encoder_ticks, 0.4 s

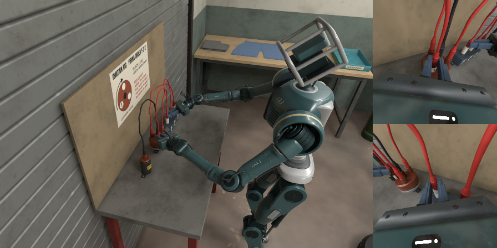R joints 45 30 -47 64 -79 23 -55, 686 -157 115, 73 61 -31, 64 -77 0, 14. L joints 43 22 -49 71 -115 19 -22, 668 56 120, 74 -61 -29, -64 -77 -1, 14. Torso joints 478. Base. Camera 274 1080 1012, 19 -78 -60, -97 -25 2
2560,2395,1510,2779,1155,2315,1422,14,2535,2299,1496,2858,737,2264,1795,14,478,0,0,2048

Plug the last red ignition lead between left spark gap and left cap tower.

2567,2405,1495,2792,1140,2317,1451,0,2538,2304,1497,2867,738,2284,1804,0,476,0,0,2048
